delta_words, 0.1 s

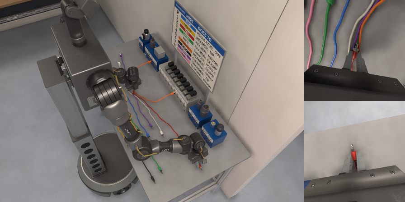R 281 1422 540, 17 94 -28, -86 0 -51, 13. L -136 1415 1090, -8 99 9, 80 1 60, 13. Base. Camera 1437, 0 82 58, 100 0 0

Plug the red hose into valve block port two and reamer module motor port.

R down 1 tipaway 0 close 13 L right 1 up 1 away 2 tipaway 0 close 13 B500500500
